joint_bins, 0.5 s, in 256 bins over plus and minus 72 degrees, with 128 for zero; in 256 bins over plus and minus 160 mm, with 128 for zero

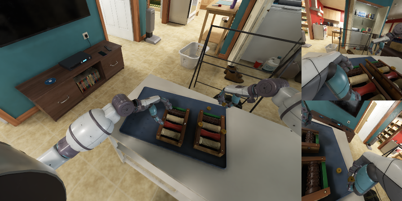R joints 76 46 -67 85 77 -50 -16, 795 -210 866, 0 0 -100, 68 73 0, 15, tips 22 39 153, 34 75 155, 9 75 154. L joints 20 36 -17 120 50 -50 36, 583 104 874, 1 -67 -74, -99 8 -9, 84, tips 21 -6 153, 34 -110 155, 9 -110 154. Torso joints 507. Camera 170 28 1473, 61 23 -76, 36 -93 0

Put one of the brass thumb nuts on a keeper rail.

133 122 129 123 161 102 64 1 128 128 128 128 128 128 128 128 128 128 128 128 128 128 128 128 179 128 128 128 128 128 128 128 128 128 127
